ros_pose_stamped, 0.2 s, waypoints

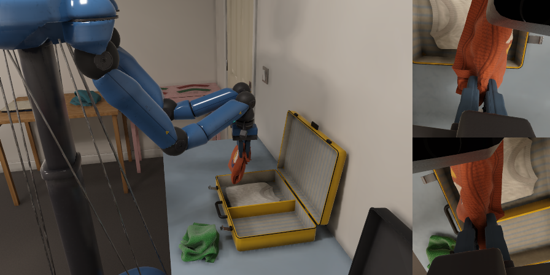R 564 -17 239, 0 6 -100, 98 -21 -1, 15. L 591 97 237, -2 -7 -100, -98 21 1, 11. Base. Camera 166 -1142 831, 20 90 -40, 97 -23 -4
right_pose: {position: {x: 0.5642, y: -0.0173, z: 0.2389}, orientation: {x: -0.776, y: -0.630, z: -0.021, w: 0.023}}
right_gripper: {position: 0.0149}
left_pose: {position: {x: 0.5911, y: 0.0973, z: 0.2368}, orientation: {x: 0.630, y: -0.776, z: 0.018, w: 0.030}}
left_gripper: {position: 0.0114}
base: {forward: 0.0000, left: 0.0000, turn_left: 0.000}

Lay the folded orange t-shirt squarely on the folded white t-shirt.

right_pose: {position: {x: 0.5630, y: -0.0145, z: 0.2398}, orientation: {x: -0.776, y: -0.630, z: -0.020, w: 0.021}}
right_gripper: {position: 0.0082}
left_pose: {position: {x: 0.5900, y: 0.1002, z: 0.2373}, orientation: {x: 0.629, y: -0.776, z: 0.019, w: 0.031}}
left_gripper: {position: 0.0060}
base: {forward: 0.0052, left: -0.0147, turn_left: -0.001}
